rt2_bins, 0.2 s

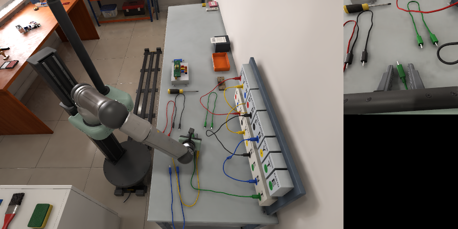R 543 190 818, -25 78 -57, 95 30 0, 29. Base. Camera 809 -284 1710, -39 48 -79, 84 53 -10

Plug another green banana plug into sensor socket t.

0 128 128 127 128 128 128 188 128 128 128
